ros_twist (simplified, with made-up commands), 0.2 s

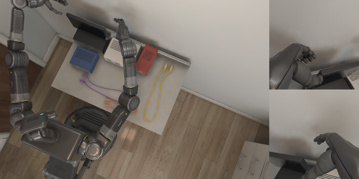R 710 -43 280, 3 76 -65, 100 -4 1, 96, tips 15 -12 123, 24 105 124, 6 106 125, -10 39 68, -21 39 61. L 719 271 279, -2 -77 -64, -100 3 0, 50, tips 15 -14 124, 21 -79 126, 4 -79 125, -12 -80 122, -27 -82 109. Base. Camera 291 -361 1363, 14 6 -99, 39 -92 0

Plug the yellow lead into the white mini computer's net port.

right_twist: {linear: {x: -0.010, y: -0.039, z: 0.064}, angular: {x: -0.14, y: 0.11, z: -0.13}}
right_gripper: {position: 0.085}
right_thumb: {thumb_x: 0.000, thumb_y: 0.043, thumb_z: 0.005}
right_index: {index_x: 0.000, index_y: -0.063, index_z: 0.003}
right_middle: {middle_x: 0.000, middle_y: -0.044, middle_z: 0.000}
right_ring: {ring_x: 0.000, ring_y: 0.000, ring_z: 0.000}
right_little: {little_x: -0.003, little_y: 0.000, little_z: -0.008}
left_twist: {linear: {x: -0.029, y: -0.021, z: 0.022}, angular: {x: 0.08, y: -0.12, z: -0.15}}
left_gripper: {position: 0.050}
left_thumb: {thumb_x: 0.000, thumb_y: 0.000, thumb_z: 0.000}
left_index: {index_x: 0.000, index_y: 0.000, index_z: 0.000}
left_middle: {middle_x: 0.000, middle_y: 0.000, middle_z: 0.000}
left_ring: {ring_x: 0.000, ring_y: 0.000, ring_z: 0.000}
left_little: {little_x: 0.000, little_y: 0.000, little_z: 0.000}
cmd_vel: {linear: {x: 0.000, y: 0.000}, angular: {z: 0.00}}
